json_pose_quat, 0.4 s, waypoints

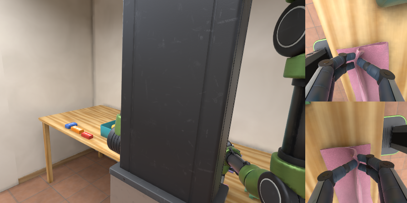R 386 -41 53, -4 0 -100, -100 1 4, 0, tips 0 -5 140, 12 10 144, -12 9 144. L 387 189 53, -3 1 -100, 96 -28 -3, 0, tips 0 9 143, 12 -9 144, -12 -8 144. Base. Camera -430 -157 636, 81 54 -23, 56 -82 6
{"right": {"position": [0.386, -0.041, 0.053], "rotation": [0.013, 0.705, -0.709, -0.013], "gripper": 0.000, "thumb": [0.000, -0.005, 0.140], "index": [0.012, 0.010, 0.144], "middle": [-0.012, 0.009, 0.144]}, "left": {"position": [0.387, 0.189, 0.053], "rotation": [0.014, -0.799, -0.601, 0.010], "gripper": 0.000, "thumb": [0.000, 0.009, 0.143], "index": [0.012, -0.009, 0.144], "middle": [-0.012, -0.008, 0.144]}, "base": [0.000, 0.000, 0.000]}

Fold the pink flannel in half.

{"right": {"position": [0.373, -0.042, 0.040], "thumb": [0.000, 0.013, 0.129], "index": [0.012, -0.009, 0.135], "middle": [-0.012, -0.009, 0.135]}, "left": {"position": [0.373, 0.189, 0.040], "rotation": [0.013, -0.799, -0.601, 0.010], "thumb": [0.000, -0.016, 0.128], "index": [0.012, 0.010, 0.135], "middle": [-0.012, 0.009, 0.136]}}
